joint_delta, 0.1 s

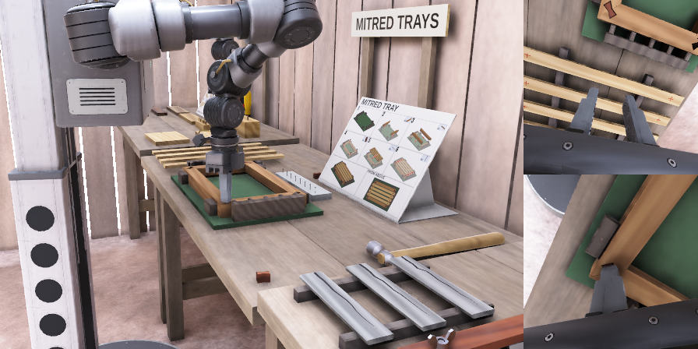R joints 98 -5 -126 130 -56 -16 68, 308 -64 59, 1 0 -100, 52 86 0, 0. L joints 123 71 -124 136 -81 6 81, 343 427 187, 0 0 -100, -95 -33 0, 33. Torso joints 714. Base. Camera 236 -1248 434, 13 96 -26, 99 -13 0

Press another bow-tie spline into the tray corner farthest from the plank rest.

R480502488483505491484500 L501497501496499504499500 T498 B500500500
